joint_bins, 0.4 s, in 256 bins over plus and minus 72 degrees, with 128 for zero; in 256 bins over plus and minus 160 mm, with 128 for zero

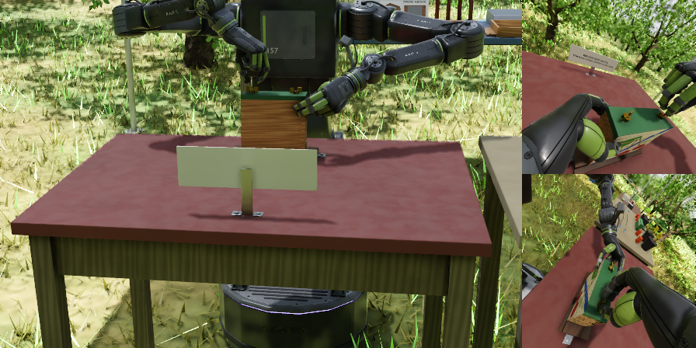R joints 97 43 -80 110 110 -66 -17, 404 -54 205, 0 0 -100, 10 100 0, 13, tips 15 33 124, 24 60 125, 6 61 125, -10 40 66, -22 39 60. L joints 77 69 -96 133 29 -19 122, 408 76 134, -2 -88 -48, -100 1 3, 49, tips 14 -15 124, 24 -79 125, 6 -78 125, -10 -43 56, -22 -42 50. Torso joints 349. Base. Camera 2342 301 616, -93 -16 -32, -16 99 -2

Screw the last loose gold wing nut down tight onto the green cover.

121 103 136 90 156 78 40 34 128 128 128 128 128 128 128 128 128 128 128 128 128 128 128 130 128 128 129 129 128 127 92 129 128 129 128 127 129 128 128 128 128 128 128 128 128 128 125 128 128 128
